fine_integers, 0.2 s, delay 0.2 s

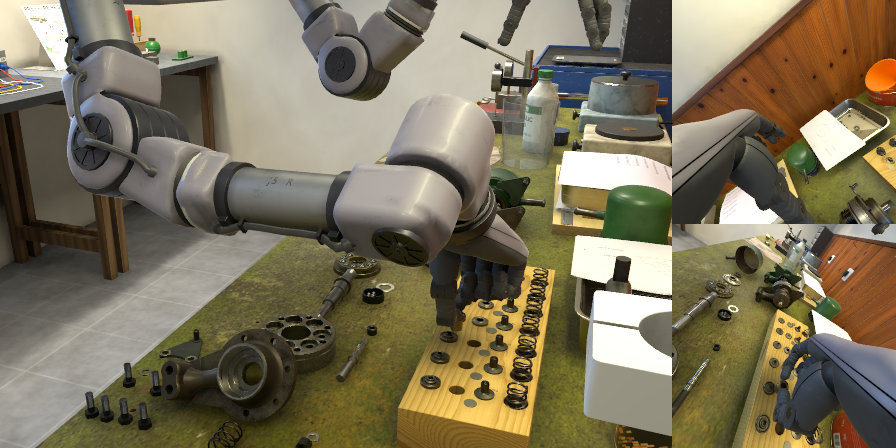R 516 -282 72, -2 -4 -100, 24 97 -4, 3, tips 16 36 108, 22 62 109, 5 44 68, -11 41 61, -27 38 55. L 549 72 321, 0 0 -100, -100 0 0, 96, tips 15 12 123, 26 -105 124, 5 -106 125, -16 -106 122, -40 -102 103. Base. Camera 620 -889 405, -34 87 -35, 93 37 0
51589,-28249,7240,-3831,-31014,658,256,1561,3552,10812,2230,6245,10895,500,4371,6844,-1148,4094,6139,-2723,3810,5530,54932,7197,32150,22194,-22200,7,9600,1502,1195,12310,2592,-10541,12444,500,-10617,12531,-1611,-10632,12169,-3972,-10201,10319,0,0,0

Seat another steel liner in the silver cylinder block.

43550,-29475,8021,-6703,-29842,2398,14,1661,4462,10396,2129,5445,10525,500,4370,6603,-1150,4197,5877,-2739,3881,5372,54938,7195,32141,22200,-22207,5,9600,1500,1195,12310,2592,-10540,12445,500,-10616,12531,-1611,-10632,12169,-3972,-10201,10319,-1,-5,1
